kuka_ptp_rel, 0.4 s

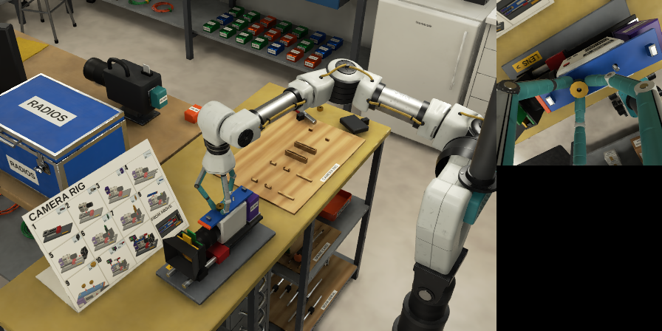R joints 101 -2 -93 78 100 -89 -129, 568 172 181, 0 0 -100, -88 -48 0, 19, tips 0 -16 199, 15 7 199, -13 9 199. Torso joints 403. Base. Camera -169 1085 1300, 44 -63 -64, -81 -58 1

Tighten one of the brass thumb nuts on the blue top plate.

PTP_REL {A1 1.80, A2 -0.05, A3 -2.36, A4 0.39, A5 2.06, A6 2.29, A7 47.39}
GRIP(4.8)
SET_index({index_x -1.1, index_y 0.7, index_z -0.4})
SET_middle({middle_x -1.1, middle_y -1.0, middle_z 0.1})
